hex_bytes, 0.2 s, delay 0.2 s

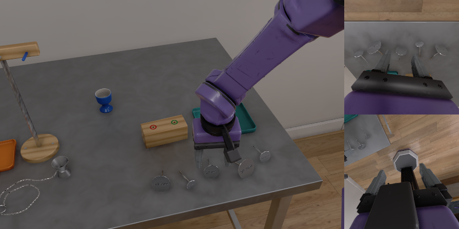R 416 327 464, 0 100 0, 100 0 3, 94. L 77 569 505, -1 99 10, -100 0 -5, 56. Camera 639, -2 65 76, 100 3 0

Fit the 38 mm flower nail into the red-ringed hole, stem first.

8008008008008008000008047FD8E9800800800677
